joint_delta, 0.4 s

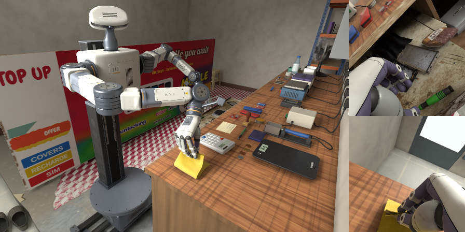R joints 88 12 -89 66 51 -112 144, 680 -137 203, 30 -4 -95, -3 -100 3, 0, tips 15 37 126, 21 50 126, 3 48 126, -12 46 121, -28 49 109. L joints 74 115 -102 120 88 -27 -7, 339 499 92, 1 0 -100, -99 17 -1, 35, tips 15 -22 124, 21 -72 125, 4 -72 125, -12 -72 122, -28 -74 109. Torso joints 647. Base. Camera 974 -635 622, -56 71 -43, 78 62 2

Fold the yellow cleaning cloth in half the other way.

R483387430383446469481500t501510497i499494498m501497498r499500500l500500500 L500500500500500500500499t500500500i500500500m500500500r500500500l500499500 B500500500
